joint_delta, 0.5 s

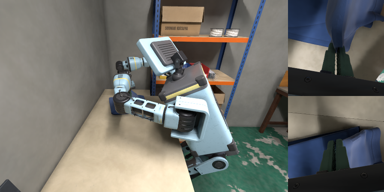R joints 144 28 -122 61 101 -92 -98, 645 -351 161, -4 -33 -94, -82 -53 22, 3. L joints 122 -2 -77 73 -86 87 19, 504 -132 160, -6 -29 -95, -82 -53 22, 5. Torso joints 334. Base. Camera 112 827 676, 24 -86 -45, -96 -28 1

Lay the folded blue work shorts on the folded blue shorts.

R461462517430494528487497 L494509484474480494460499 B500500500
